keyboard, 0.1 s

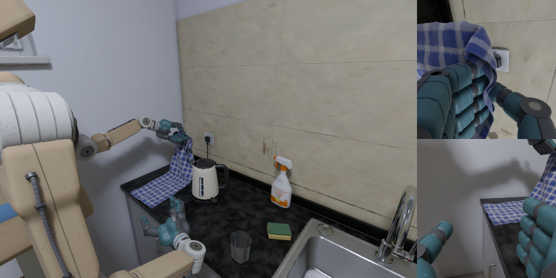R -224 590 699, -59 4 81, 81 1 59, 109, tips 0 -69 181, 43 66 184, 14 66 184, -14 66 184, -43 66 184. L -189 410 1229, 69 48 53, 38 -87 30, 0, tips 0 15 181, 43 -7 184, 14 -7 184, -14 -7 184, -43 -7 184. Camera 1515, -1 34 94, 100 3 0

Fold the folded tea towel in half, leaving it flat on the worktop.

L> d5 f1 w6
